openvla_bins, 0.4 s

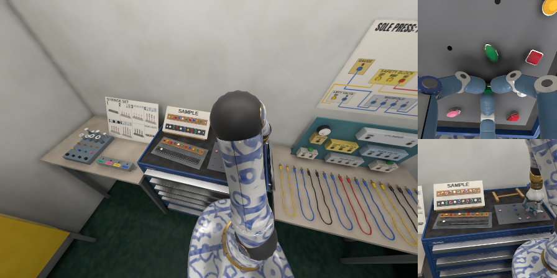R 204 133 727, 0 67 74, 78 46 -42, 10, tips 0 -11 134, 12 7 133, -12 7 133. Base. Camera 1605, 0 -67 -74

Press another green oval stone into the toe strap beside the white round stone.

127 124 124 128 127 127 0 128 128 126 126 127 126 130 127 126 128 128 128
